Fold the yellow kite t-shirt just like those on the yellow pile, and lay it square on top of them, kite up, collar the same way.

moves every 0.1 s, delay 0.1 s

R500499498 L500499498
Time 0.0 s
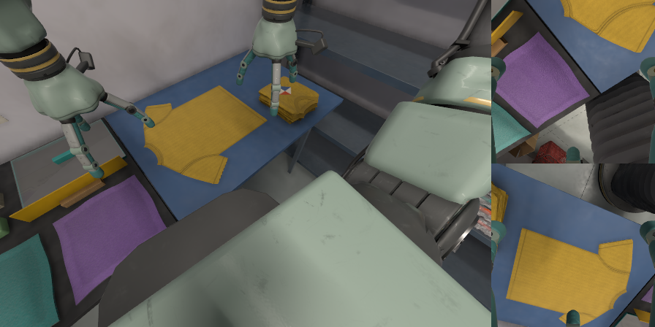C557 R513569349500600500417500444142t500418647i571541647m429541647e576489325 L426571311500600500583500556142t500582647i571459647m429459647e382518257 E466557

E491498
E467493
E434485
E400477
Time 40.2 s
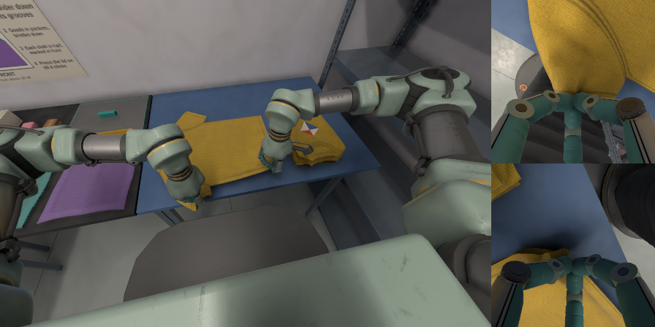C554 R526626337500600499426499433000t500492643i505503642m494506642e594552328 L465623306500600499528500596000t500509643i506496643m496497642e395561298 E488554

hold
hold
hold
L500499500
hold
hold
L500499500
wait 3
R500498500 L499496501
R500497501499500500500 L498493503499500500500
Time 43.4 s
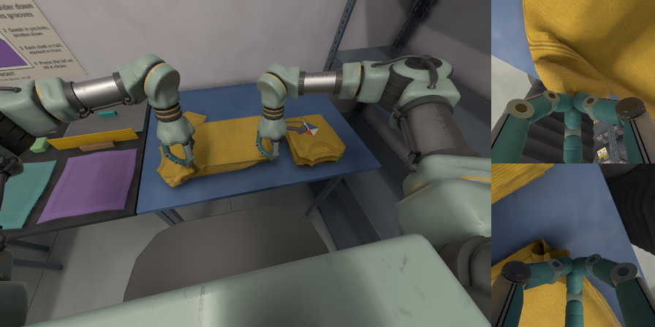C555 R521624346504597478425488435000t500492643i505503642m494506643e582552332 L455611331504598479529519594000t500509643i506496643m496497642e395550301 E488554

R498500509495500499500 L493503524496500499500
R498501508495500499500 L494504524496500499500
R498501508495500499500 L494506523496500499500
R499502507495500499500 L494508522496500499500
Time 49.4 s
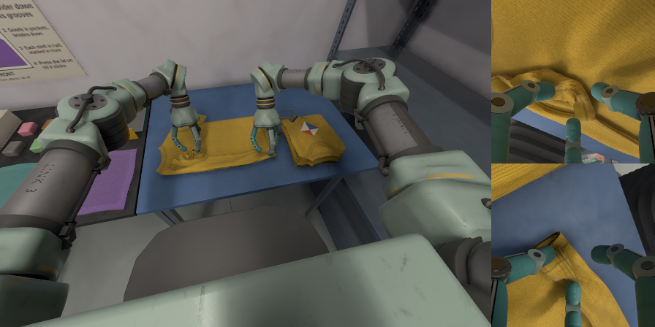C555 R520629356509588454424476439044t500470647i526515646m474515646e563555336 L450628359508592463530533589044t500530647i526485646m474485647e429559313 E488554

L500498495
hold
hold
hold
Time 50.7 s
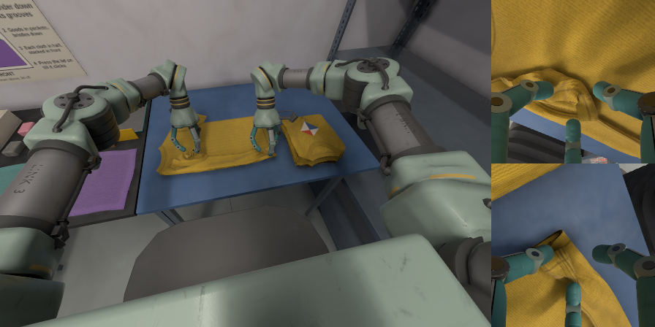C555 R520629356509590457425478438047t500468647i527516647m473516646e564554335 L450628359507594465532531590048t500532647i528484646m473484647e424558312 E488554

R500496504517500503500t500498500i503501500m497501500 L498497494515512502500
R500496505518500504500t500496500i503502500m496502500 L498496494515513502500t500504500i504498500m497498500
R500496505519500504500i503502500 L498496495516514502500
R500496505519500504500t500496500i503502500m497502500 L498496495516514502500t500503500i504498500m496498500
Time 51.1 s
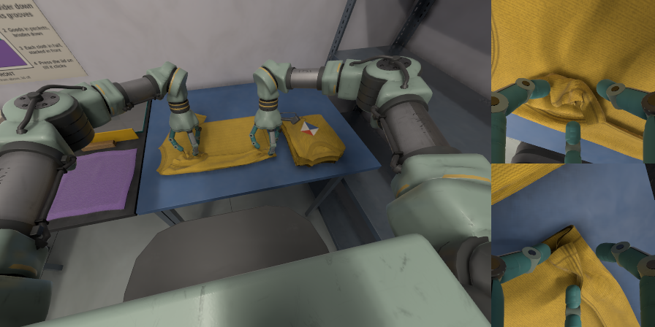C555 R520628359505597476425488435057t500464647i531518647m469518646e572553334 L449628358500598481544517588057t500537647i532482646m469482647e414556310 E488554

R500495504519500504500i503501500 L498496494516514501500
R500495504518500504500t500496500i503502500m497502500 L498496494516513501500t500503500i503498500m497498500
R500495504518500504500 L499495493515513501500
R500495503517500504500t500497500i503502500m497502500 L499495494515512502500t500503500i503498500m497498500
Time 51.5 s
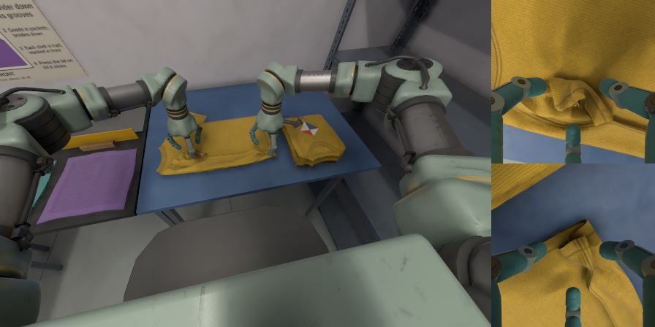C555 R520627362501600496426498433064t500460647i534520647m466520646e580552332 L448627357497600499557502582064t500540647i535480646m465480647e404554306 E488554

R500495503516500504500t500498500 L500496494514512502500e483504490
R500496502514500504500 L500497495512510501500t500502500
R500499502510500503500 L499500496508507501500
R499503502 L499503498
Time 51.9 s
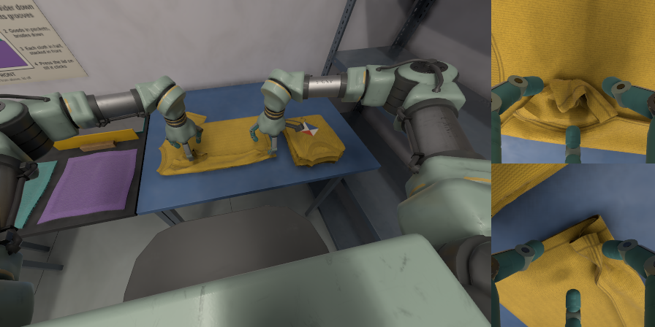C555 R520627363497599514426507434069t500457647i537521647m463521646e585553330 L448627356496599515567492574069t500543647i537479646m463479647e398555302 E488554

R499506502 L499507499
R500508502 L499508500
R500508502 L500509501
R500507502 L500508501
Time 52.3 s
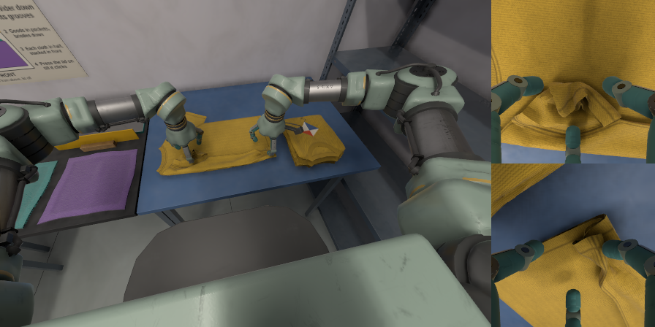C555 R520629365496599516425508434069t500457647i537521647m463521646e586554330 L448629356496598517569491572070t500543647i537478646m463478647e397557302 E488554

R499505504 L499505504
R499502505 L499502507
R499500507 L498499511
R499499507 L498499512
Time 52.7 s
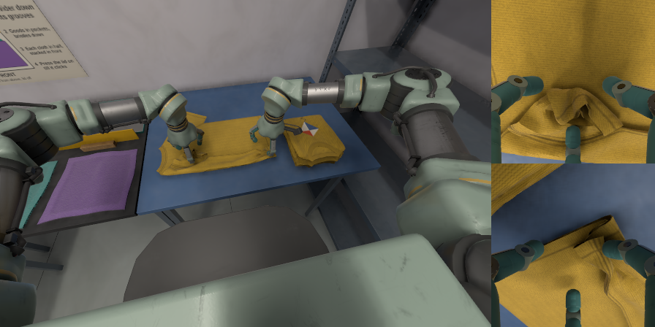C555 R520631366496599516426508434069t500457647i537521647m463521646e585556330 L447631358496598517569491572070t500543647i537478646m463478647e398558302 E488554

R499499508 L498498513
R499499508 L499499514
R498498509 L498499514
R499498509 L498499515
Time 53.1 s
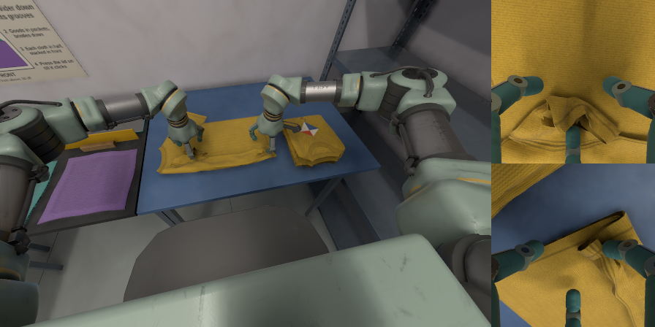C555 R520631369496599516426508434069t500457647i537521647m463521646e584556330 L447631362496598517569491572070t500543647i537478646m463478647e400558303 E488554

R498498509 L498498515
R499499509 L498498515
R498499509 L498498515
R499499510 L498499515
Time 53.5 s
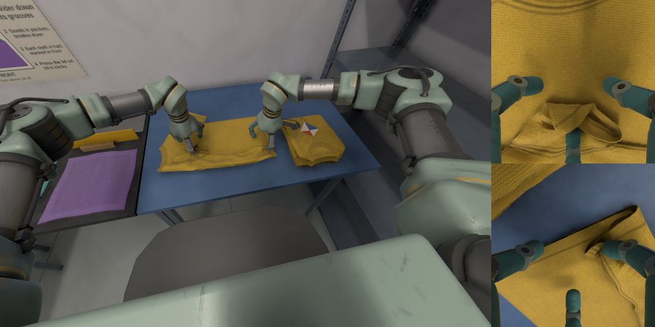C555 R519631372496599516425508434069t500457647i537521647m463521646e583556331 L446631368496598517569491572070t500543647i537478646m463478647e403558305 E488554

R498499510 L498499516
R499499510 L498499516
R498499509 L497498516
R499498509 L498498515
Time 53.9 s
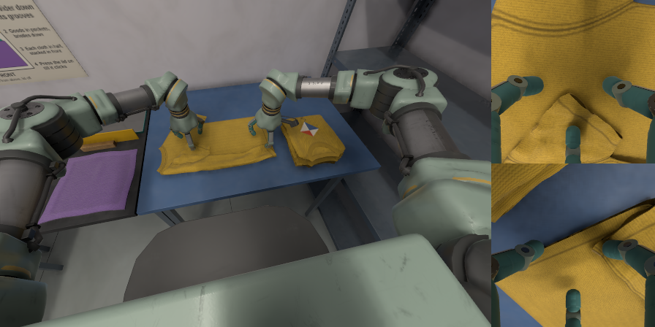C555 R519631376496599516426508434069t500457647i537521647m463521646e581556332 L446631373496598517569491572070t500543647i537478646m463478647e407559307 E488554

R498498509 L498498515
R499498509 L498499514
R498499509 L498499514
R499499509 L498499514
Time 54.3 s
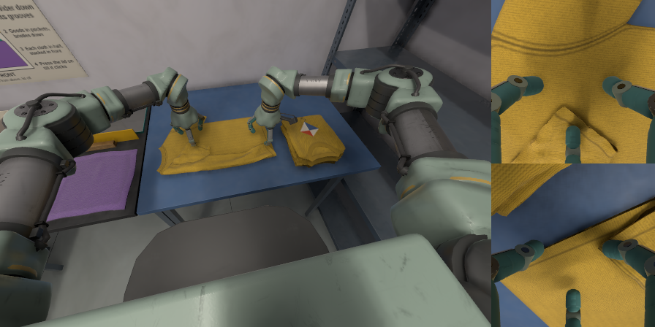C555 R518631379496599516426508434069t500457647i537521647m463521646e579557332 L445631378496598517569491572070t500543647i537478646m463478647e411559308 E488554

R498499508 L498499514
R499498508 L498499513
R499498508 L498498512
R499498507 L498497511
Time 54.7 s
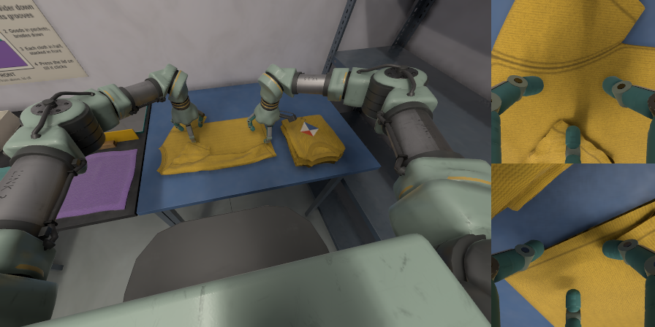C555 R518632382496599516425508434069t500457647i537521647m463521646e577557333 L445631383496598517569491572070t500543647i537478646m463478647e416560310 E488554

R498494507 L498493511
R498488506 L498489511
R498483507 L498484511
R498480507 L499481511
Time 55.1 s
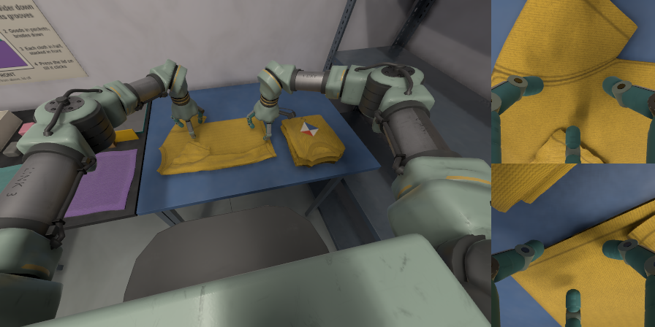C555 R518630385496599516426508434069t500457647i537521647m463521646e575556333 L444630388496598517569491572070t500543647i537478646m463478647e421560312 E488554

R498480506 L498480511
R498481505 L499481510
R499487503 L498486506
L499492502
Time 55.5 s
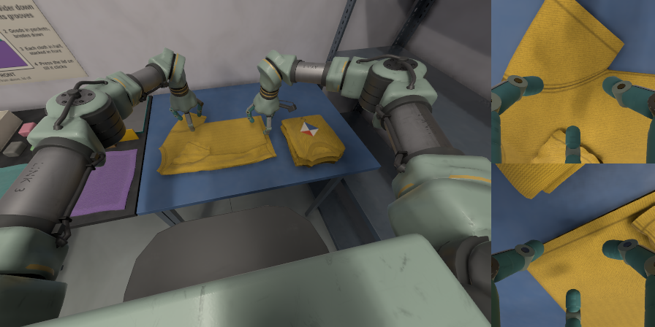C555 R517624387496599516425508434069t500457647i537521647m463521646e574553334 L444624392496598517569491572070t500543647i537478646m463478647e427557313 E488554

R499496500
hold
hold
hold
B503500500
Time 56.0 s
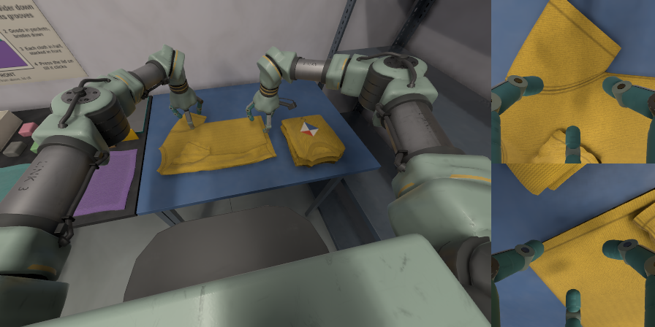C555 R517623388496599516426508434069t500457647i537521647m463521646e573552334 L443623393496598517569491572070t500543647i537478646m463478647e429556314 E488554

B511499500
B522498501
B531497501
B538496501
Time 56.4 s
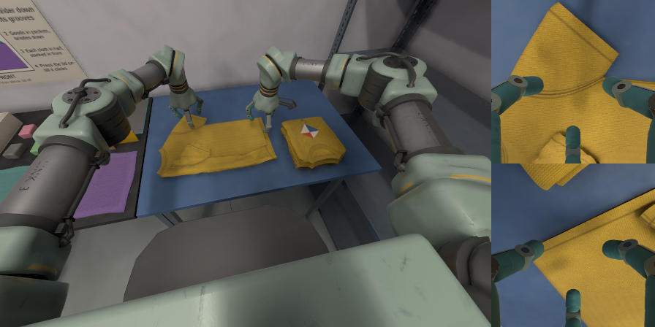C555 R517622390496598517426508434069t500457647i537521647m463521646e573552337 L443622395496598518569490572070t500543647i537478646m463478647e429557317 E488554

B541496501
B539497502
B532497501
B523498501
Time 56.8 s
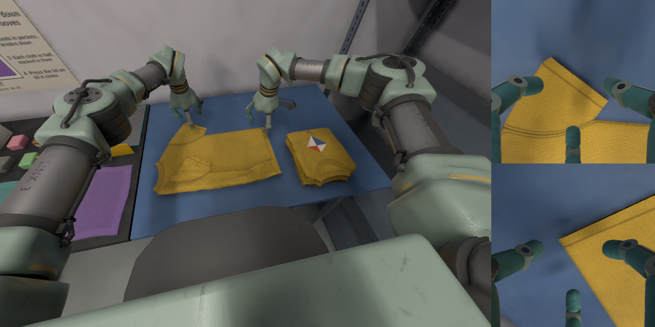C554 R513620392496599516426508433069t500457647i537521647m463521646e570549338 L440620396496599516568491573070t500543647i537478646m463478647e427553317 E488554

B513499500
hold
hold
hold
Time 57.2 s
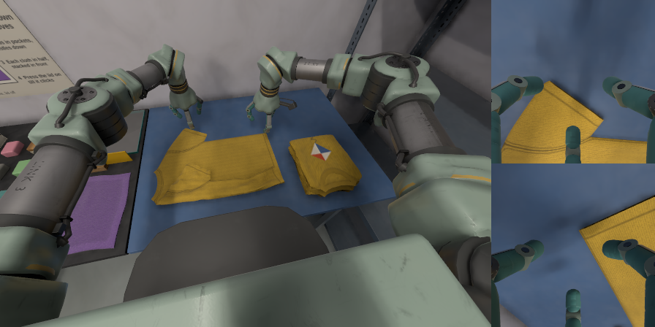C555 R517622386496599516426508434069t500457647i537521647m463521646e574550332 L443622391496598517568491572070t500543647i537478646m463478647e428554311 E488554

L500500496
hold
L499500498
L499498498
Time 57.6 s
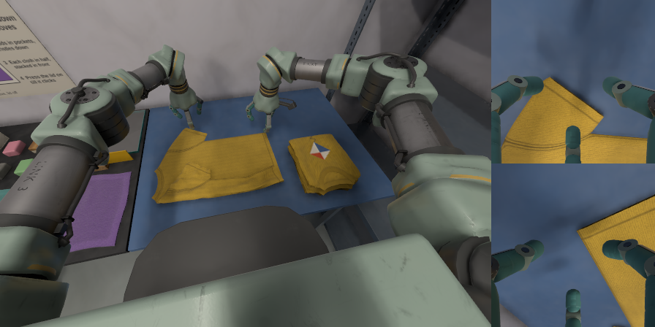C555 R518623389496599516426508434069t500457647i537521647m463521646e575552336 L445623394496598517568491572070t500543647i537478646m463478647e430556315 E488554

hold
hold
hold
L500499497
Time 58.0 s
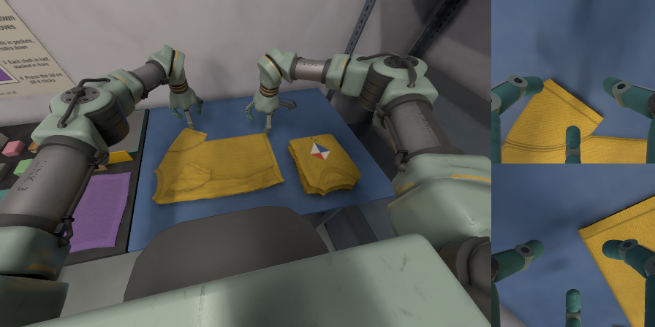C555 R517622387496599516426508434069t500457647i537521647m463521646e573551333 L443622392496598517568491572070t500543647i537478646m463478647e429555313 E488554

hold
hold
R500498498500501500500 L499498497500497499500
R499498498500503500500t500501500i499499500m501499500 L499498496500494499500t500499500i499500500m501501500
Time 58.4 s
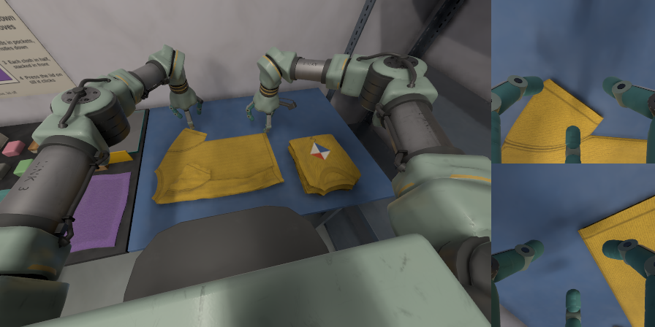C555 R517622387496599516426508434069t500457647i537521647m463521646e573551333 L443622392496598517568491572070t500543647i537478646m463478647e429555313 E488554

R499498498500504500500 L500498496500491498500
R499498499500505500500 L500498496500489498500
R499499499499505501500 L499499497500488497500i499501500
R499499498499506501500t500501500i499499500m501499500 L499499497500486497500t500499500m501501500
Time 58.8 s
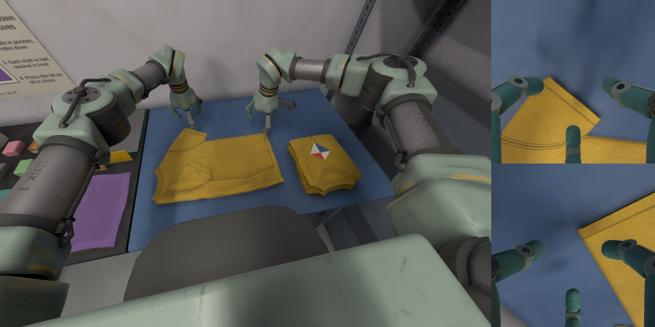C555 R517622387496599516424508436068t500458647i536521647m464521646e573551334 L443622392496599517563490577069t500542647i537478646m463479647e430555313 E488554

R499499498499506501500i499500500m501500500 L499499496500485497500m501500500
R498498498499507500500t500501500i499499500m501499500 L500498496500484496500m501501500
R498498498499507500500m501500500 L500498496500483496500m501500500
R498498498499508500500t500501500i499499500m501499500 L499498496500482496500t500499500m501501500
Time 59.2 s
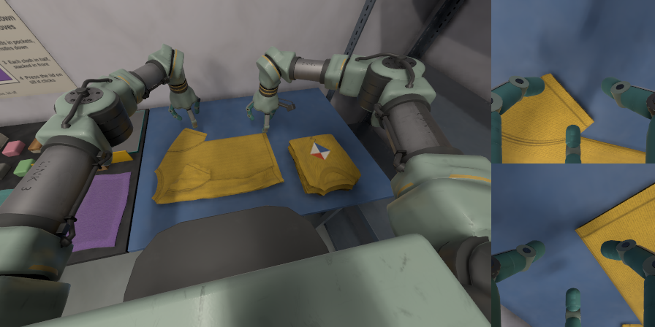C555 R516622387497599516419506441066t500459647i535520647m465520646e572551334 L443622392497599516549488586067t500542647i536479646m464479647e430555313 E488554

R498498498499508501500m501500500 L500499496500481496500i499501500
R498499498499509501500t500501500i498499500m501499500 L500499496500480496500m501501500
R499499498499509501500i499500500m500500501 L500499496500479495500
R499498498499510501500m501500500 L500498496500478495500t500499500m501500500
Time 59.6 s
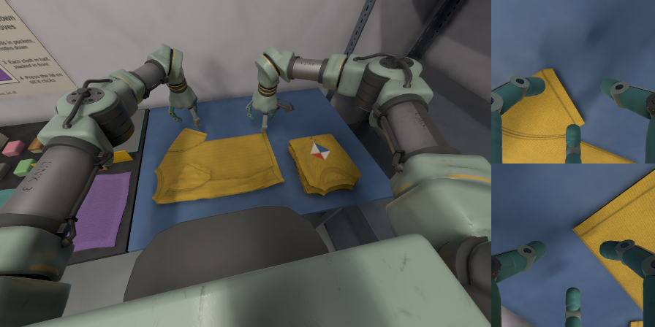C555 R516622387497599515415505448064t500460647i535520647m466520647e572551334 L443622392498599515532486594066t500541647i536479646m465480647e431556313 E488554

R498498498499510501500m500500499 L499498496500478495500i499500500
R498498498499510501500t500501500m501500500 L499498495500477495500m501501500
R498499498499510500500 L499498495500477495500m501500500
R498498498499510500500t500501500i498499500m501499500 L499498495500476495500t500499500m501501500
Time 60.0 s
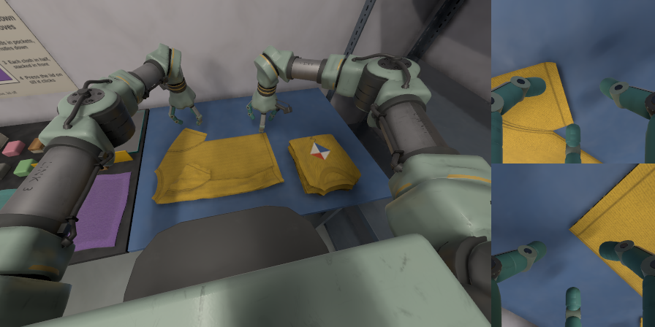C555 R516622387498599513409504459063t500460647i534520647m466520646e571552334 L443622392500599514505486599064t500540647i535480647m466480647e431556313 E488554

R498498498499510501500i499500500m500499500 L499498496500476495500i499501500m500500499
R498498498499511501500t500502500i499499500m501499500 L499499496500475495500m501501500
R498499498499511501500t500501500 L500499496500475495500t500499500i499501500m501500500
R498499498499511501500 L500499496500475495500
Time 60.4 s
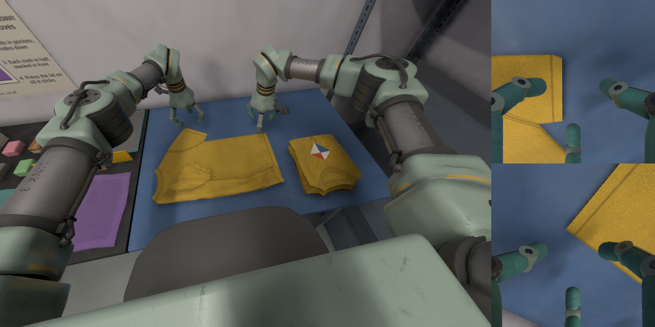C555 R515622386498599512405502469061t500461647i533519647m467519647e570552334 L443622392502599514477486596062t500539647i534480647m467481646e430556313 E488554

R498500498499511501500 L500499496500475494500
R498500498499511501500 L499499496500475494500i499500500
R498501498498511501500 L499500495499475494500
R498501498498511501500t500501500 L499501495499475495500t500499500m501501500
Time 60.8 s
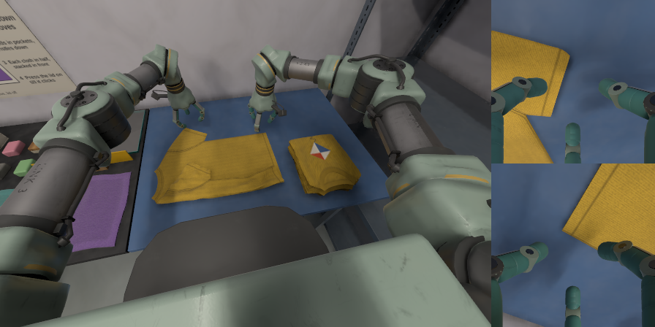C555 R515622386499599511402501481060t500462647i533519647m467519647e569553334 L443622392504599515451489586061t500539647i534481647m467481647e428557313 E488554

R498501498498510501500 L500501496500475495500t500495499i495503499m505503499
R498501498499510501500t500502500i498499500m502499500 L500501496500475495500t500499500i500501500m500501500
R498501498499510501500t500501500i499500500m501500500 L500501496500476494500i500501500m499500500
R499502498499511500500t500502500i498499500m502499500 L499502496500476494500t500501500m499499500
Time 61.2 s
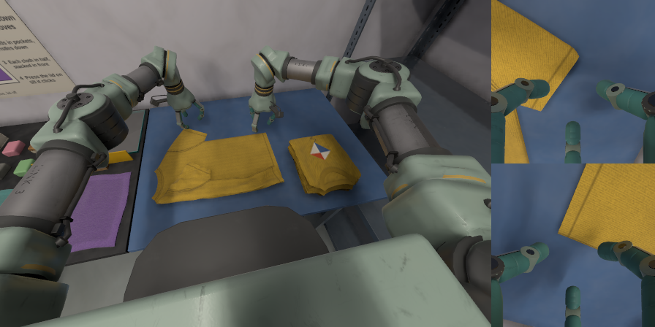C555 R514623386499600509400500493059t500463647i532519647m468518647e568554335 L443623391505599516428493569055t500536646i531482646m470482646e427557312 E488554

R499502498499510500500t500500499i499500500m501500500 L500502496500477495500
R499503498499510500500t500500499 L500503496500477495500i499500500m501500500
R499503498499510501500t500499500 L500502496500478495500
R499503498499510501500i499499500m501499500 L500502496500478495500
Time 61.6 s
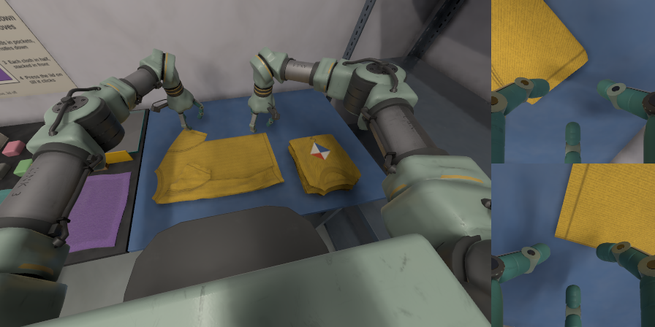C555 R514624386500600508400499504056t500464646i531518647m469518647e567555335 L443624391507598517413498548057t500537646i532482646m469482646e424559312 E488554

R498503498499509501500t500501501i500499500m500499500 L499502496500479495500t500496499i495503499m505503499
R498503498499508501500t500500501 L500503496500480496500t500499500i499500500m500501500
R498503498499508501500t500501500 L499504497500481496500t500497500i497502500m503502500
R499503498499508501500i499500500 L500504497500482496500t500501501i500500501m499500501
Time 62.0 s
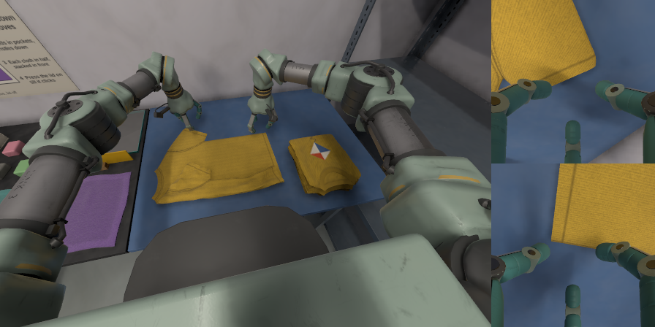C555 R513625386499600507401498513055t500464647i531517647m469517647e566556335 L443625391508598518404502529052t500535646i529483646m471483646e422560311 E488554

R499503498499508501500m501500500 L500503497500482496500i501499501m499499501
R499503498500507500500t500502500m502500500 L500503497500483496500t500501500
R499503498500506500500t500501500m501500500 L500503497500485497500
R499504499500506500500t500501500i498499500m501499500 L500503497500486497500t500499500
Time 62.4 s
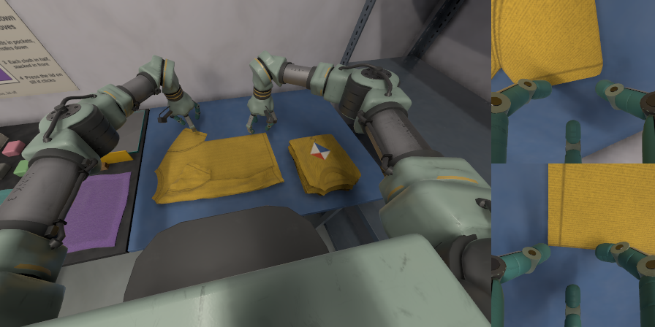C555 R513627385499600506403498523054t500465647i530517647m470517647e566558335 L443627391508598520400507507053t500535647i530483647m470483647e420562310 E488554

R499504499499506501500i499500500 L500503497500488497500
R499504499499505501500 L500503497500489497500t500501500i499501499m501501499
R499503498 L500503497500491498500t500499500i499501500m501500500
R500502498500502500500 L500502497500494499500
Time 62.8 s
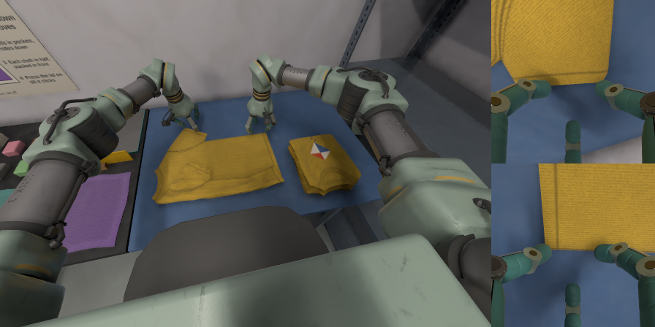C555 R513629386499600505404497529052t500466647i529517647m471517647e565559335 L443628390508597521401510492053t500535646i530483647m470483647e419563310 E488554

R500502498 L500502498
R500502498500501500500t500501500i499499500m501500500 L500502498i499501500m501501500
R500502498i500499500 Lt500499500
R500502499i499499500 L500501498i499501499
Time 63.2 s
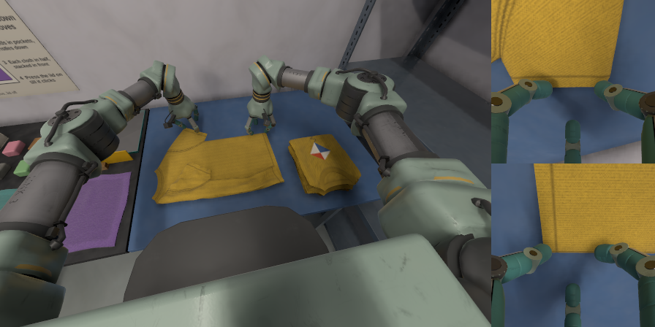C555 R513630385499600505405497531051t500466647i529517647m471516647e565560335 L443629390508597521401511487051t500534646i529483647m471483647e420564310 E488554

Rt500501500 L500501498
R500501499m501499500 L500501497i499500500m501501500
Rt500501500 L500501497t500499500
R500501498
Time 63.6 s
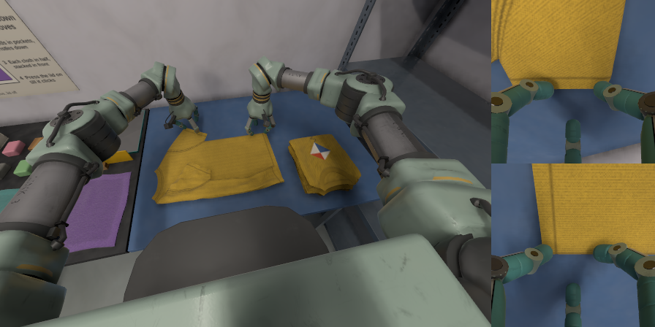C555 R513631386499600505405497531049t500467647i528516647m472516647e564560335 L443630390508597521401511487049t500533646i528484646m472484647e420565310 E488554

hold
hold
hold
hold
